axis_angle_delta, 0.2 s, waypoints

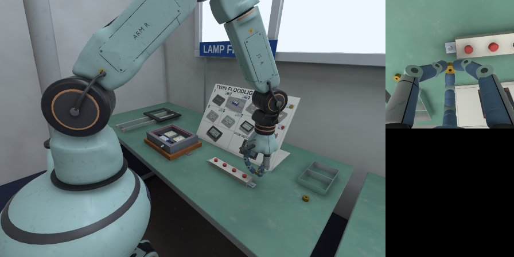R 421 -177 56, 1 -1 -100, 52 85 0, 12, tips 0 -13 146, 13 7 146, -12 8 146. Base. Camera -64 -452 450, 55 73 -41, 80 -60 -1

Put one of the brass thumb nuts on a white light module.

position: -0.8 5.6 1.1; rotation: 0.00 0.00 1.00 14.5; gripper: 0.0; thumb: 0.0 1.5 -0.8; index: -1.8 -1.1 -1.1; middle: 1.9 -1.1 -1.2
base: 0.0 0.0 0.0
